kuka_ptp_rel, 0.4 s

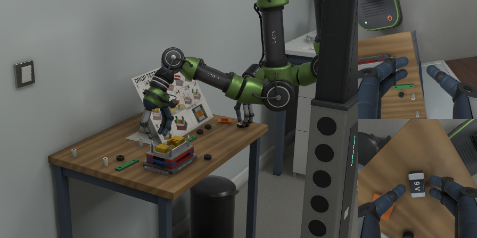R joints 10 -19 99 -22 -45 -146, 378 -304 28, 0 0 -100, -83 56 0, 37, tips 0 -28 145, 12 27 146, -12 27 147. L joints 25 -15 127 -29 -84 -134, 344 402 211, 1 -1 -100, 25 97 0, 30, tips 0 24 145, 12 -23 146, -12 -23 146. Torso joints 822. Base. Camera -606 1761 848, 51 -79 -34, -84 -54 0

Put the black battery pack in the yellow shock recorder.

R: PTP_REL {A1 0.14, A2 0.12, A3 -0.62, A4 -0.10, A5 0.52, A6 0.09}
R: GRIP(23.1)
R: SET_thumb({thumb_x 0.0, thumb_y 5.3, thumb_z 0.0})
R: SET_index({index_x 0.0, index_y -5.7, index_z 0.0})
R: SET_middle({middle_x 0.0, middle_y -6.0, middle_z 0.0})
L: GRIP(30.2)
